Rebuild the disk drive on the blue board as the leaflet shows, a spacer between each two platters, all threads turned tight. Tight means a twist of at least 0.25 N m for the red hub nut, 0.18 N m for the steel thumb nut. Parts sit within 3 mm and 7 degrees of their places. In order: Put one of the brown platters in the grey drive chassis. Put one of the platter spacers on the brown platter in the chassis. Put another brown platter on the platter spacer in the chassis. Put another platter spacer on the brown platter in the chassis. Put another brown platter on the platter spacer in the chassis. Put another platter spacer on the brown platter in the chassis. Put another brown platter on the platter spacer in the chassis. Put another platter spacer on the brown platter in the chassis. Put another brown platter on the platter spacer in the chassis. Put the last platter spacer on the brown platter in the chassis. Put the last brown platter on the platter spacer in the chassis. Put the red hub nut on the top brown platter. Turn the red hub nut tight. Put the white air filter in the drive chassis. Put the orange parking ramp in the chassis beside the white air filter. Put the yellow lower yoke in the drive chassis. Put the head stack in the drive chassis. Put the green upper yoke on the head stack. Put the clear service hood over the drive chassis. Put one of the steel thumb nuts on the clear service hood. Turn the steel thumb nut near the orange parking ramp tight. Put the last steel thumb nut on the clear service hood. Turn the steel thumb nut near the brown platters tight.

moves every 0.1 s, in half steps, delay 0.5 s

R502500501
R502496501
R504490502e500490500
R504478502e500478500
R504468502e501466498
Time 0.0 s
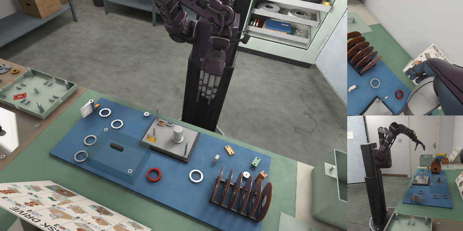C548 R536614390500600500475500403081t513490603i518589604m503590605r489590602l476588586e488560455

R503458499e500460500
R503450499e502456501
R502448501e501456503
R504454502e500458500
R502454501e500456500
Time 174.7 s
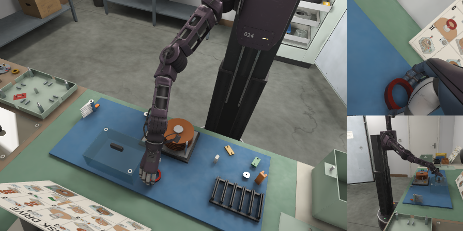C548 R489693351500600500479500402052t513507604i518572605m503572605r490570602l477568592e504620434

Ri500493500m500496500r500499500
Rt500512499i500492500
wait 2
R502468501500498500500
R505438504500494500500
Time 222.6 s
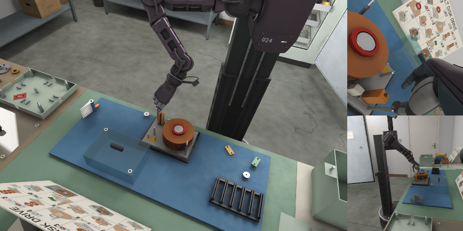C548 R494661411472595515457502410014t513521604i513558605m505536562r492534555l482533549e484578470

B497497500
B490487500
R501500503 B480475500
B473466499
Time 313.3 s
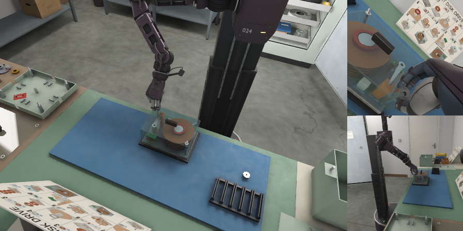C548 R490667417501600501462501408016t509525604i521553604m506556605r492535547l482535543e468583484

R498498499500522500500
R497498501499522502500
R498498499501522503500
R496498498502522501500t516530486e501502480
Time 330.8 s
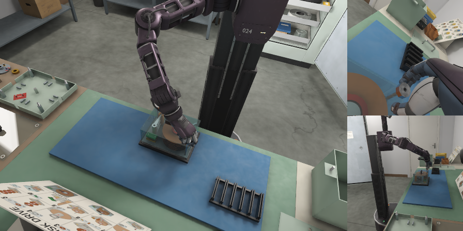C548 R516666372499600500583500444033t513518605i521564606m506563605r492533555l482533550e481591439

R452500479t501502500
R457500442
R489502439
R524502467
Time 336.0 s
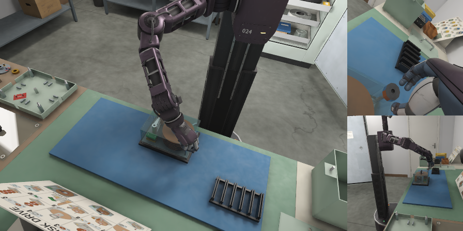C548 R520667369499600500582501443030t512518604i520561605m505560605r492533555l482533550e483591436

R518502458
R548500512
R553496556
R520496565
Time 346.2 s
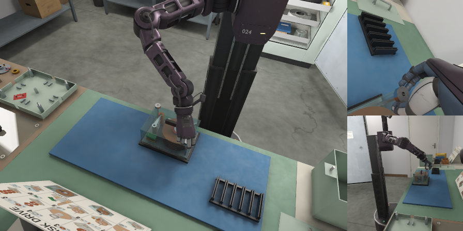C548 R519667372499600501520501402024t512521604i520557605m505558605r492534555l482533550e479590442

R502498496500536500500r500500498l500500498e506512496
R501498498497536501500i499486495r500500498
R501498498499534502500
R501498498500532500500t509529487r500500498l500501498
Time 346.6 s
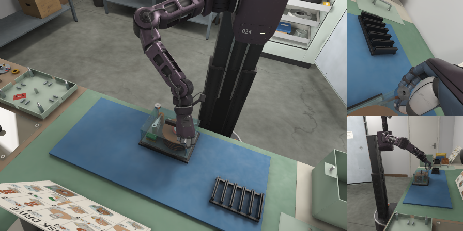C548 R519667373499600500519501402017t512525604i519555604m504554603r492534553l482533548e479590442

R501498498500528500500
R501498498500526500500t512529487r500501498
R501498498499524502500
R500498500499522502500t514529487i497489496m500487494l500501499
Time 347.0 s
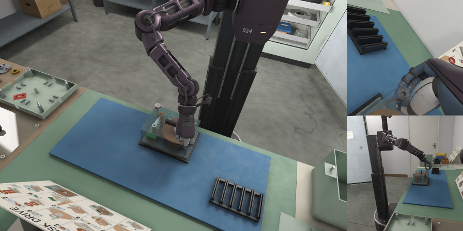C548 R519667372499600500495500400016t508525604i520553604m504554604r492533550l482533546e480593441

R500498500500522500500e507502490
R500498500500522500500t515530486r500501499l500501499
R500498500500522500500
R503498499500522500500t516530486i497487495
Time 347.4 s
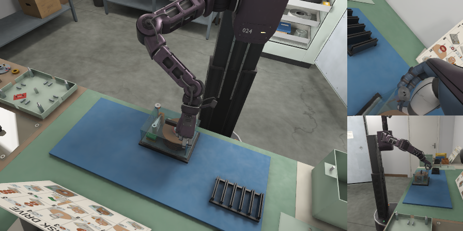C548 R519667372500600501476501403015t506525603i521552604m504554604r492534548l482534544e482595440

R503498499500522500500
R503498499500520500500t517529486r499501500
R503498499500518500500
R503498499500518500500t518529486i497485495
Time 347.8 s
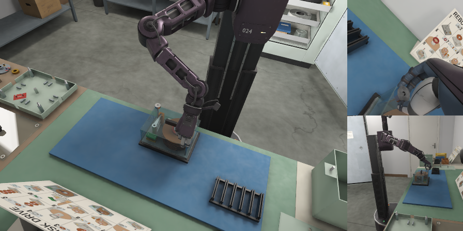C548 R519667372499600501462500407015t506526603i520553604m504553604r492535548l482535543e483596438

R503498499501516503500
R503498499501516503500t519530485i497485494
hold
Rt520529486m500490495
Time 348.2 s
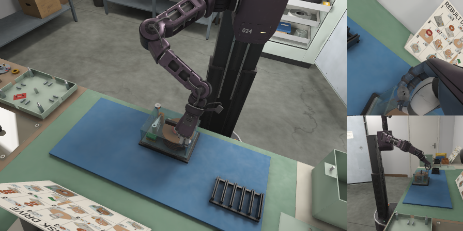C548 R519667372500600501450500413015t506526603i520554605m504553604r491536547l482535543e485598437

hold
hold
Rt511515495i498492497m501495498
Rt499500500i500499500m501500500
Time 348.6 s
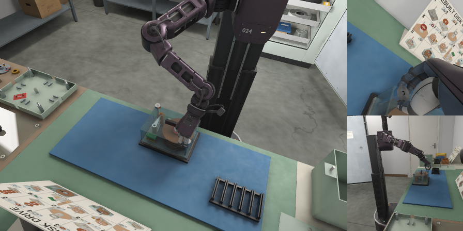C548 R519667372499600501442500419015t506526603i520554605m504552604r491536547l482535543e486599435

Rt495499499i500502500m500502500
R501498498500502500500t495497499i500504500m500503500
Rt498493499i500508500m500508500r500500501l500500501
Rt502493500i500507500m501509501r500499504l501498504
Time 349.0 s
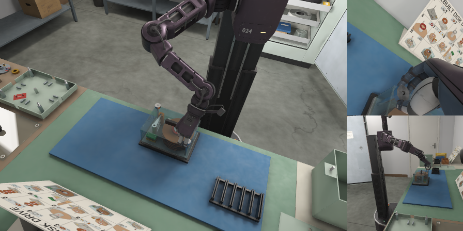C548 R519667373499600501442500419016t508525604i521554605m504552603r491536547l482535543e486599435

Rt504495501i499503501m501504501r500499503l500499503
Rt504499501m501501501r500499505l501498504
Rt503501501r500500503l500499503
hold
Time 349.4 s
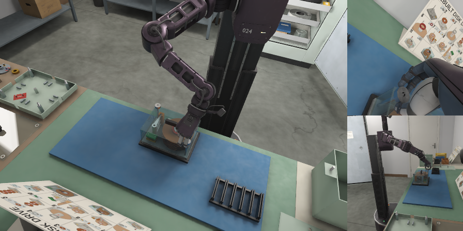C548 R519667372499600501441500419022t508521604i521556605m504555604r491536547l482535543e487599435

Rt501501500r500500502
Rl501500501
hold
hold
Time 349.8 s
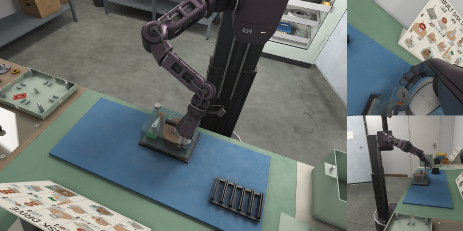C548 R519667372499600501441500420034t511515604i520562606m505562605r491535552l482534547e487599434

Rr500499501l500500501
R504498502
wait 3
R501464503t500488500i500512500m500512500e492472498
R498430508500498500500t500486500i500514500m500514500e479450508
R485416537500486500500e455444543
R468422571500470500500e436450587
R451444603500458500500e427454629
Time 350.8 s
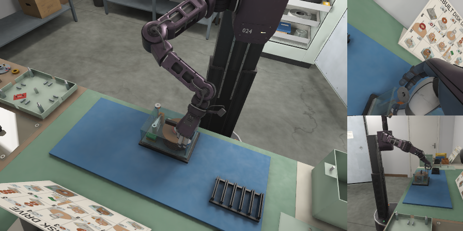C548 R519667372499600501441500420032t512517604i520561606m505562605r491534555l482533550e487599434

R443466619500452500500
R442478625501448498500
R442482625503448499500
R442482625502446501500
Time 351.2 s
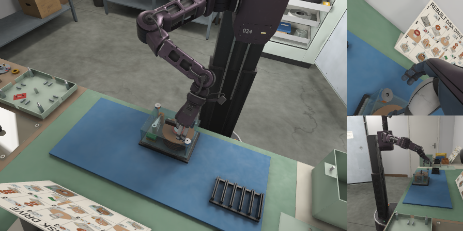C548 R517654377499600501446500416058t512504604i520574606m505575605r491534555l482533550e482591437

R443484624502448501500
R448484615501452498500
R451486607501454498500
R457486586500462500500e535424570
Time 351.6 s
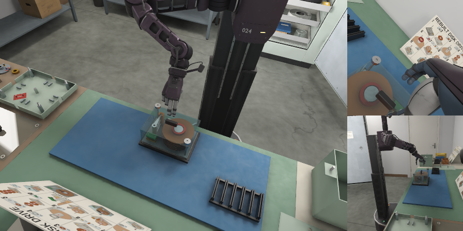C548 R505647400499600500478500403060t512503604i520575606m505575605r491534555l482533550e469583468

R463488564499472502500e529440542
R475492539499482502500e519466529
hold
R500500504
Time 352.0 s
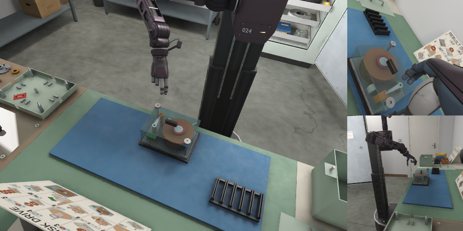C548 R495644422499600501509501400060t512503604i520575606m505576605r491534555l482533550e472575504

hold
hold
R504500497
hold
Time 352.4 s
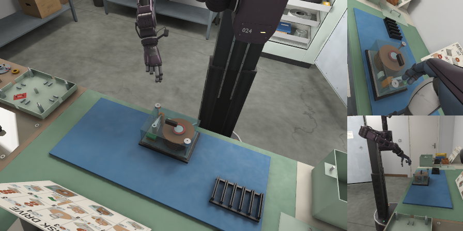C548 R487641437499600499531500405060t512503604i520575606m505576605r491534555l482533550e478564515

hold
hold
hold
hold
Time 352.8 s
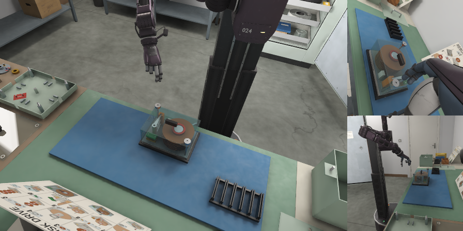C548 R487641438499600500531500405060t512503604i520575606m505576605r491534555l482533550e478563516

hold
hold
hold
hold
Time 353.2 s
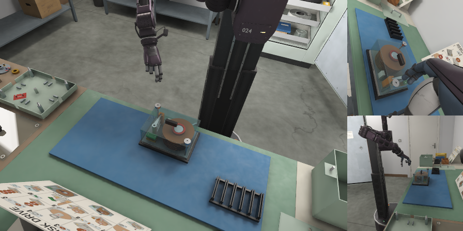C548 R487641438499600500531500405060t512503604i520575606m505576605r491534555l482533550e478563516

done
